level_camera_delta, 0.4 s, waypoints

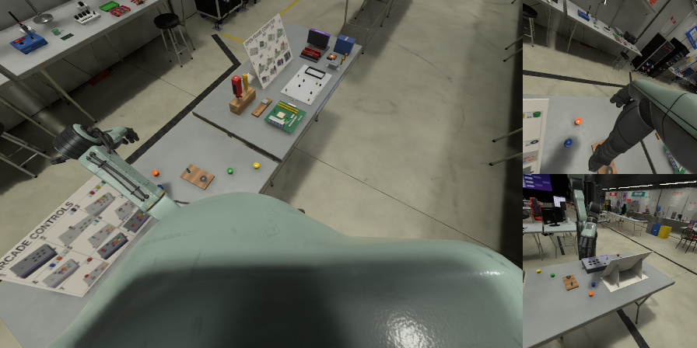R -506 623 404, 0 100 0, -30 0 95, 115, tips 19 -13 148, 27 125 149, 5 126 150, -16 126 145. Base. Camera 1741, 0 89 46, 100 0 0

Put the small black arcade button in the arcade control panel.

R500606500 B500500500
